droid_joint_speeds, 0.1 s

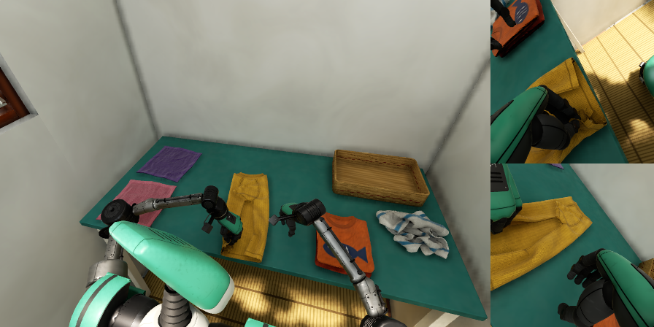R joints 120 68 -66 115 93 -81 19, 546 -205 914, -2 0 -100, 86 51 -2, 40, tips 15 20 124, 21 74 125, 4 74 125, -13 75 122, -27 77 110. L joints 124 33 -81 107 103 -81 -4, 485 9 837, -5 28 -96, -17 94 29, 0, tips 18 -51 120, 22 -60 127, 4 -52 124, -13 -49 122, -28 -52 110. Torso joints 56. Base. Camera -12 -249 1651, 74 26 -62, 30 -95 -4

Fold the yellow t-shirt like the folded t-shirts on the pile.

[0.00, 0.00, 0.00, 0.00, 0.00, 0.00, 0.00, 0.59, 0.000, 0.000, 0.000, 0.000, 0.000, 0.000, 0.000, 0.000, 0.000, 0.000, 0.000, 0.000, 0.000, 0.000, 0.000, 0.00, 0.00, 0.00, 0.00, 0.00, 0.00, 0.00, 1.00, 0.000, 0.000, 0.000, 0.000, 0.000, 0.000, 0.000, 0.000, 0.000, 0.000, 0.000, 0.000, -0.001, 0.010, 0.000, 0.000, 0.000, 0.000, 0.00]
